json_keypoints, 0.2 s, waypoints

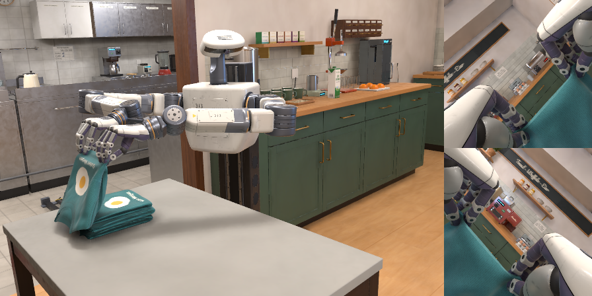R 672 -128 1018, 62 -16 -77, 78 1 63, 1, tips 16 38 124, 21 53 126, 3 55 125, -12 47 121, -28 49 109. L 725 -7 1019, 54 -34 -77, -52 58 -62, 2, tips 17 -37 124, 22 -53 127, 5 -54 126, -13 -47 122, -28 -49 109. Base. Camera 1559 809 1313, -86 -46 -24, -46 89 -4
{"right": {"points": [597.8, -109.1, 1110.5, 664.1, -128.4, 1011.8, 680.4, -128.2, 1025.0], "thumb": [15.6, 37.7, 124.4], "index": [21.3, 52.8, 126.4], "middle": [2.9, 54.5, 124.9], "ring": [-12.5, 46.9, 121.3], "little": [-27.5, 48.9, 109.5]}, "left": {"points": [660.4, 34.2, 1111.3, 719.1, -0.4, 1012.0, 730.4, -13.1, 1025.5], "thumb": [16.6, -37.2, 124.2], "index": [22.4, -53.4, 126.6], "middle": [5.4, -54.5, 126.0], "ring": [-12.6, -47.1, 121.9], "little": [-28.0, -48.6, 109.3]}, "base": [0.0, 0.0, 0.000]}

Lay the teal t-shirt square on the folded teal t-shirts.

{"right": {"points": [583.4, -102.4, 1100.3, 648.9, -121.5, 1001.0, 664.6, -121.3, 1013.4], "thumb": [21.4, 80.4, 99.3], "index": [17.7, 24.7, 111.6], "middle": [4.4, 45.2, 119.9], "ring": [-12.4, 47.2, 121.2], "little": [-27.7, 49.4, 109.1]}, "left": {"points": [646.9, 41.4, 1100.4, 704.7, 6.0, 1000.9, 715.3, -5.7, 1013.2], "thumb": [21.4, -78.8, 99.8], "index": [17.4, -24.4, 111.8], "middle": [5.0, -41.2, 118.7], "ring": [-12.5, -47.2, 121.8], "little": [-27.9, -49.4, 109.2]}}
